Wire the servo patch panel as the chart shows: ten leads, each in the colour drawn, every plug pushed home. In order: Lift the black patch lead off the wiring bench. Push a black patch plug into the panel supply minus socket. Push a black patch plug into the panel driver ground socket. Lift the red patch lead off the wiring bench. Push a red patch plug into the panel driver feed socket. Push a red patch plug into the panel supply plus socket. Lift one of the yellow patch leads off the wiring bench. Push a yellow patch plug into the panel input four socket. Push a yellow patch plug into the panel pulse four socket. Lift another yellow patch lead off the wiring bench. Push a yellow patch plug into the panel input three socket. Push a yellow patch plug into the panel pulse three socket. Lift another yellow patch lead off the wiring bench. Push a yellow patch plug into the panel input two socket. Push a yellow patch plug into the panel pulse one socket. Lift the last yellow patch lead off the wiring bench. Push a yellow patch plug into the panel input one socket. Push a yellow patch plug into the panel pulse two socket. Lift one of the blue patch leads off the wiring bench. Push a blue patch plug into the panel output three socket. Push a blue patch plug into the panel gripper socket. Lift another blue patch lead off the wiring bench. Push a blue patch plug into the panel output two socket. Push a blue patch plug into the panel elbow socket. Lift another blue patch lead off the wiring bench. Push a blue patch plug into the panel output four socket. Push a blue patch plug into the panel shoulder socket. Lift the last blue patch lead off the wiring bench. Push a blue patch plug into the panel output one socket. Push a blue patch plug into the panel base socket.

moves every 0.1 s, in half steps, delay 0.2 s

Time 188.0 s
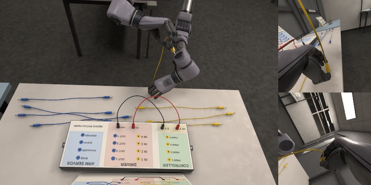C553 R532613393552568449584447515001t515537624i521559625m505549623r489550622l471551609e485635478 L527699408472593523586513549031t515476624i523430625m505430625r487430622l467429610e566659487

hold
L498500504t500499500i500502500m500502500r500502500l500502500
L496502508t500498500m500501500r500504500l501504500
Lt501490498i500506499m500503499r501506500l501506500
Lt500498500i500503500m500503500r500502500l500502500
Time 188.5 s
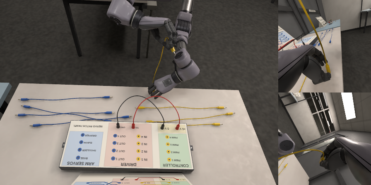C553 R532613393552568449584447515001t515537624i521559625m505549623r489550622l471551609e485635478 L527699408472593523586513550030t515476624i522431625m505430625r487430622l467430610e566659487

Lt500498501i500505500m500505500r500504500l501503500
Lt500500501i500504500r500505500l501506500
Lt500497500i500505500m500505500
Lt500495500i500505500m500505500r500505500l501506500
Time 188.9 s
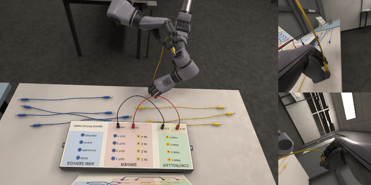C553 R532613393552568449584447515001t515537624i521559625m505549623r489550622l471551609e485635478 L526699409472593523586513550022t515472624i522435625m505434625r488435622l468434610e566660488

Li500504500m500505500r500505500l501506500
Ri499490497m500501502 Lt500496500i500505500m500505500r500505500l501506500
Lt500501500i500502500m500505500r500505500l501506500
Rt503512496i499489496m500501500 Li500500499m500505500r500505500
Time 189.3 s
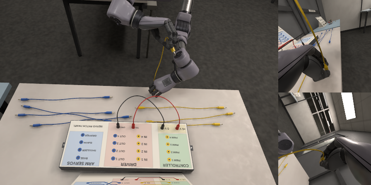C553 R532613393552568449584447515001t515537624i521559625m505549623r489550622l471551609e485635478 L526699409472593523586513549012t515468624i521441625m505440625r488442622l470442610e566660488

Rt503514495i499488495m500500499 Lm500505500r500504500
Rt503517494i499486495m500499499 Lt500497500i500502500m500501500r500503500
Lt501486496i499507498m500501498
Lt502477492i499511496m500503497
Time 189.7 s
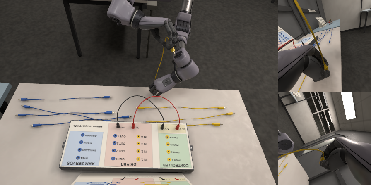C553 R532613393552568449584447515001t515538624i521559625m505549623r489550622l471551609e485635478 L526699409472593523586513549010t515469625i521442625m505446626r489448622l471448610e566660488

Lt503474490i499513495m500507497
R500502500 L498498500t503480493i499510496m500507497
R496508500504502502500 L498490502t502486495i499509497
R490514498510506502500 L498480502502500500500
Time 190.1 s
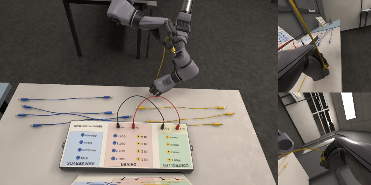C553 R532613393552568449584447515000t514538624i521559626m505548623r489550622l471551609e485635478 L526699409472593523586513549005t514464624i521444625m505444625r489449622l471448610e566660488

R482528496516512504500 L498464502
R474540494522516508500 L500444500t503485495
R468546496526518508500 L504432494496500500500
R464550496528520508500 L508428486492498500500
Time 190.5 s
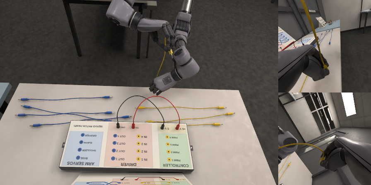C553 R529617392549573451585448507000t514538624i521559626m505548623r489550622l471551609e485637479 L526695409472593524586513550005t514465624i521445625m505445625r489449622l471448610e565660488

R462552496530522508500 L514424480488494500500
R464546498528524508500t504516494i499485494 L520426476486492498500
R464548500528524506500t504515495 L528424474484490498500
R464546502528524506500t505516494 L536424474484490496500
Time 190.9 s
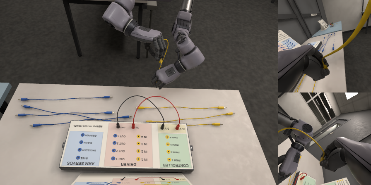C553 R521628392538584462587454484000t514538624i521559626m505548623r489550622l471551609e484640479 L528679406472594517585516551005t515465624i521445625m505445625r489449622l471448610e565657486

R462546502528526506500t504515495i499486495 L544422474482488494500
R464542502526526506500t504517494 L546424474480488494500
R464538506524524506500t503510497i499490496m500501501 L550426476480486494500
R468534506522522506500t503509497 L550430480482488494500
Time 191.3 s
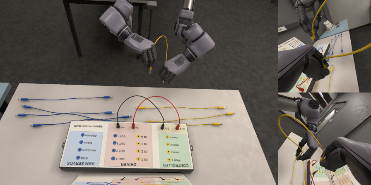C553 R513638393528593475583463458000t515538624i521559626m505548623r489550622l471551609e483645481 L535662400474596503581520555005t515465624i521445625m505445625r489449622l471448610e568653483

R480524504514516504500 L536452486488492494500t503483494
R488514502508510502500t503511496i499489496 L524468492492494496500t503485495
R494506500504504502500t503515495i499488496m500500499 L512488498
R498502500t504517494i499487495m500499499
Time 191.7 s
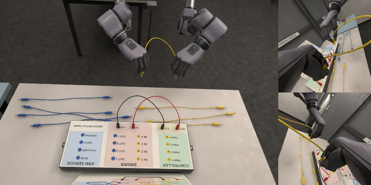C553 R506645394522596485577473442001t515537625i521559625m505548624r489550622l471551609e482648482 L545649395478597489577525559005t515465624i521445625m505445625r489449622l471448610e571649481

L500500498
Rt504513496i499488496m500500501
Rt503510497i499490497m500501501
hold
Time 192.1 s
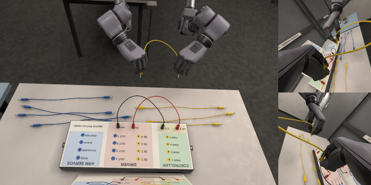C553 R505647395521597487575476439000t515538624i521559625m505548623r489550622l471551609e482648482 L547646394479597486576525560005t515465624i521445625m505445625r489449622l471448610e572649481

B501500500
B508500500
B520500500
B533500500
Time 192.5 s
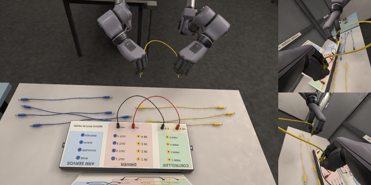C553 R505647395521597487575476439001t515538624i521559626m505548624r489550622l471551609e482648482 L547646394479597486576525560005t515465624i521445625m505445625r489449622l471448610e572649480

B544500500
B554500500
B559500500
B561501500
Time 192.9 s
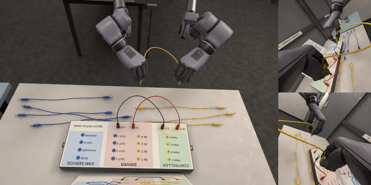C553 R505647382521597487575476439001t515538624i521559626m505549624r489550622l471551609e482648468 L547647381479597486576525560005t515465624i521445625m505445625r489449622l471448610e572649467

B561501501
B555500501
B547500500
B536500500
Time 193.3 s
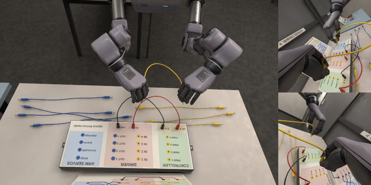C553 R505646355521597487575476439001t515538624i521559626m505549624r489550622l471551609e482648442 L547646354479597486576525560005t515465624i521445625m505445625r489449622l471448610e572649441

B523500500
B510500500
hold
hold
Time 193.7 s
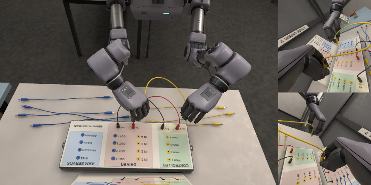C553 R505646338521597487575476439001t515538624i521559626m505549624r489550622l471551609e482648425 L546646337479597486576525560005t515465624i521445625m505445625r489449622l471448610e572649424

hold
hold
hold
hold
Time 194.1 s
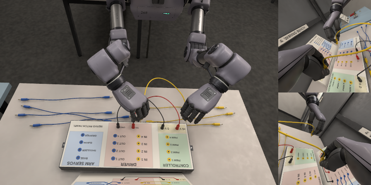C553 R505647338521597487575476439001t515538624i521559626m505549624r489550622l471551609e482648425 L546647338479597486576525560005t515465624i521445625m505445625r489449622l471448610e572649424

hold
hold
R500498494504500500500 L496500496502500502500
R502498488510502500500 L492500492508500506500
